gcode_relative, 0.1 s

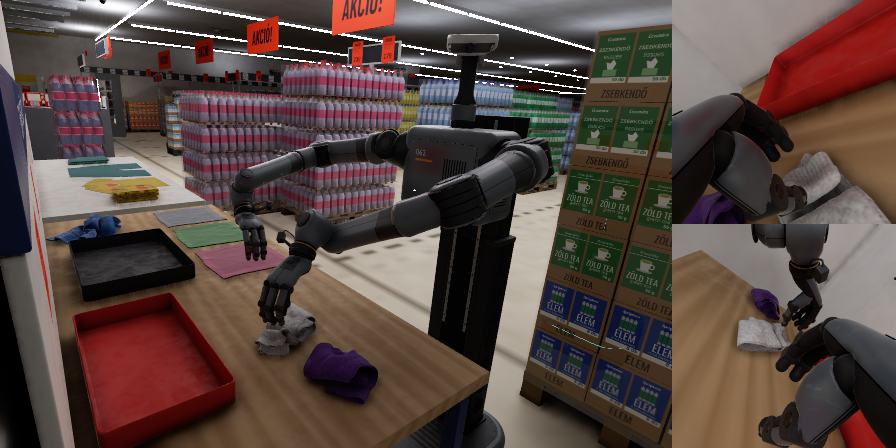R 514 -327 102, 10 33 -94, 26 90 34, 50, tips 17 13 123, 27 80 125, 6 80 125, -16 80 121. L 618 -40 76, 14 7 -99, -90 -42 -15, 38, tips 17 -20 124, 26 -74 125, 6 -74 125, -15 -74 121. Base. Camera 1026 654 537, -61 -74 -29, -78 63 4

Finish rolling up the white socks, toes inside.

T1 G91 G1 X0.0 Y0.0 Z0.0 A0.0 B0.0 C0.0 S50.5
T2 G91 G1 X-9.7 Y-6.2 Z2.1 A-0.5 B0.9 C-1.6 S41.7
T2 M100 (thumb) 0.0 1.1 0.0
T2 M100 (index) 0.1 -1.3 0.0
T2 M100 (middle) 0.0 -1.4 0.0
T2 M100 (ring) -0.1 -1.4 0.0
